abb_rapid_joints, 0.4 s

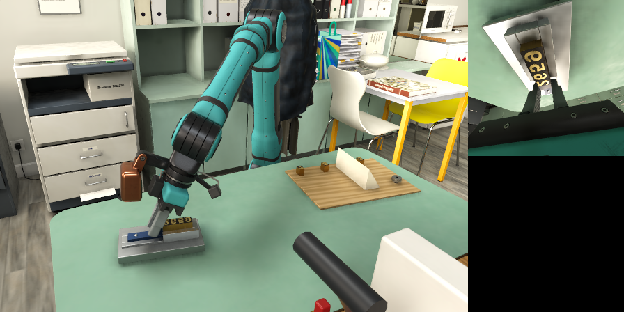R joints 57 9 101 -26 57 69, 393 -655 868, -18 -41 -89, 92 -40 0, 21. Camera 1015 -931 1353, -71 56 -43, 62 79 1
MoveAbsJ [56.6,9.4,101.0,-26.5,57.0,69.0], vmax, fine, tool0;
g_MoveTo 21.3;

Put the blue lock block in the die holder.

MoveAbsJ [56.6,9.5,101.1,-26.1,57.1,68.6], vmax, fine, tool0;
g_MoveTo 36.3;
